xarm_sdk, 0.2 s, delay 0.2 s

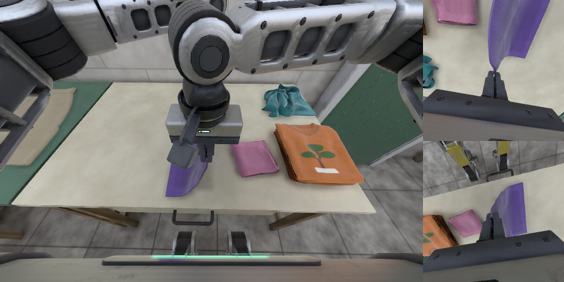R 278 11 975, 0 1 -100, 1 100 1, 3. L 529 8 975, 7 0 -100, 2 100 0, 2. Base. Head 0 52. Camera 115 0 1236, 62 0 -79, 0 -100 0
right.set_servo_cartesian([278.1, 11.3, 975.1, 179.6, -0.1, 179.2])
right.set_gripper_position(23)
left.set_servo_cartesian([528.9, 7.9, 974.9, -179.9, 4.1, 178.9])
left.set_gripper_position(18)
base.move(0.0, 0.0, 0.0)
head.move(0.1, 52.0)

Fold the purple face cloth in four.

right.set_servo_cartesian([277.2, -38.1, 947.3, 179.8, -0.1, 179.1])
right.set_gripper_position(4)
left.set_servo_cartesian([529.1, -42.1, 948.1, -179.8, 4.2, 179.0])
left.set_gripper_position(0)
